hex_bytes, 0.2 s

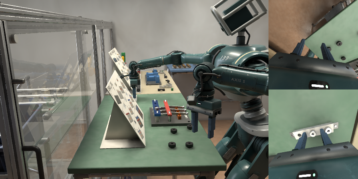R -15 460 1697, 0 100 0, 2 0 100, 46. L 224 359 818, 0 100 0, -60 0 80, 56. Base. Camera 493, -1 24 97, 100 4 0

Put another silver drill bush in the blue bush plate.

800800800800800800F118008008008008008007DD800800800
